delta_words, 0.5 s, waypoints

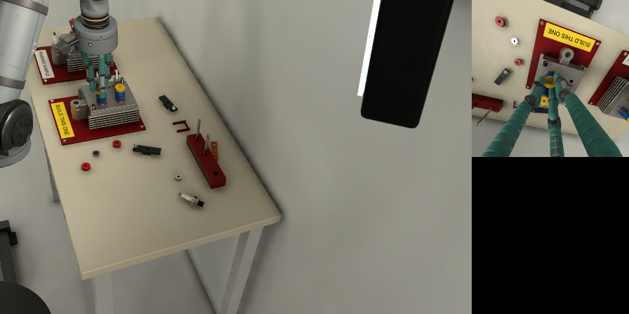R -238 840 1053, 1 100 1, -100 1 9, 24. Base. Camera 1808, 10 70 71, 99 -15 0

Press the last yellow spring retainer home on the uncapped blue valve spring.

R down 1 away 1 tipaway 0 close 10 B500500500
